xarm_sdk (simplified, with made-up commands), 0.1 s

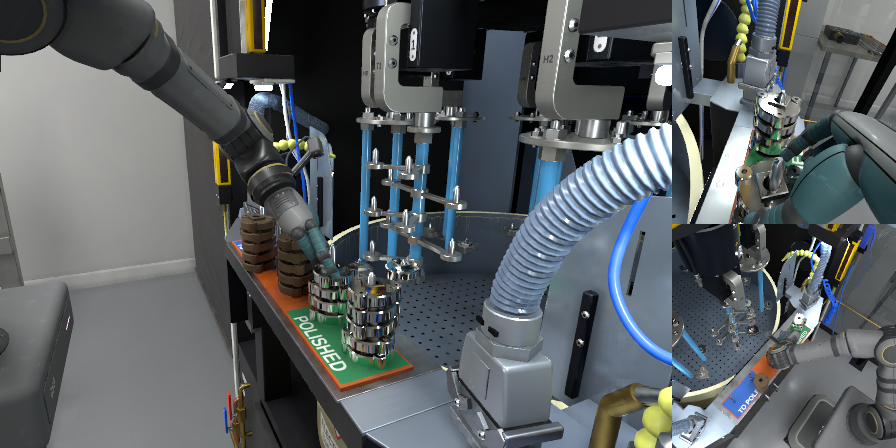R 503 -76 954, 51 -19 -84, -33 -94 0, 36, tips 12 5 105, 12 70 105, 5 37 53. Base. Camera 283 -549 1163, 41 86 -29, 90 -43 1
arm.set_servo_cartesian([503.4, -75.6, 953.5, 179.7, -32.9, -19.4])
arm.set_gripper_position(378)
arm.move_thumb(12.1, 5.1, 104.6)
arm.move_index(12.4, 69.8, 105.3)
arm.move_middle(5.5, 37.4, 53.4)
base.move(0.0, 0.0, 0.0)

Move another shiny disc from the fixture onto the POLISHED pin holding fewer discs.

arm.set_servo_cartesian([505.1, -75.8, 981.4, 179.7, -32.9, -19.1])
arm.set_gripper_position(456)
arm.move_thumb(12.1, 1.9, 104.6)
arm.move_index(12.5, 76.5, 105.3)
arm.move_middle(5.5, 37.4, 57.4)
